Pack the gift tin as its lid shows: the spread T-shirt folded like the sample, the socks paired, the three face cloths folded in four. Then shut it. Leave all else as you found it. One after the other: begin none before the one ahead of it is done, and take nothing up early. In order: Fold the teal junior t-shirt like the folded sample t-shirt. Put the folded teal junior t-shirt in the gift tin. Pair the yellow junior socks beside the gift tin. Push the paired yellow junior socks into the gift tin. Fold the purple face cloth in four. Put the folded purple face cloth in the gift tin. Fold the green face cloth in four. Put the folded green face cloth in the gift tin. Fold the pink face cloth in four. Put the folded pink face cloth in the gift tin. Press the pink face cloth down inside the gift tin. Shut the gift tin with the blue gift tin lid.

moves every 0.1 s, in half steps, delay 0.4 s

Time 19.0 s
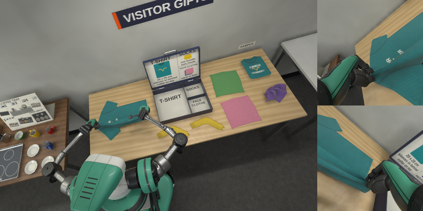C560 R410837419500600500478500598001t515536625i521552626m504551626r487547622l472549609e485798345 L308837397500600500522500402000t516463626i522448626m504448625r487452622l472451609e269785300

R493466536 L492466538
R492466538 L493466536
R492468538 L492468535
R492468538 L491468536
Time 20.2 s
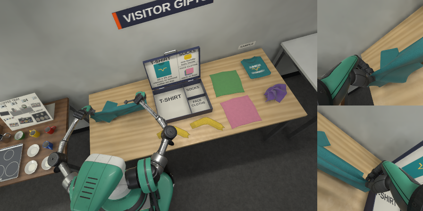C560 R405818443500600500478500598001t515536625i521552626m504551626r487547622l472549609e466790357 L303817420500600500522500402000t516463626i522448626m504448625r487452622l472451609e280779316

R498488514 L497488513
L499492507
R499498502
hold
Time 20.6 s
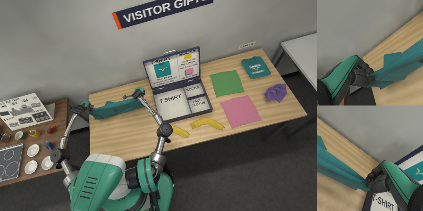C560 R404813449500600500478500598001t515536625i521552626m504551626r487547622l472549609e460786360 L301813426500600500522500402000t516463626i522448626m504448625r487452622l472451609e285777321

hold
hold
hold
hold
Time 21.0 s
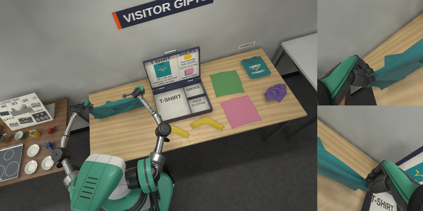C560 R403812450500600500478500598001t515536625i521552626m504551626r487547622l472549609e459786360 L301812427500600500522500402000t516463626i522448626m504448625r487452622l472451609e286776322

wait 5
R502502494 L501504493
R505506488 L502508488
R505512481 L503514481
R505516478 L505516475
R506520474 L506520471
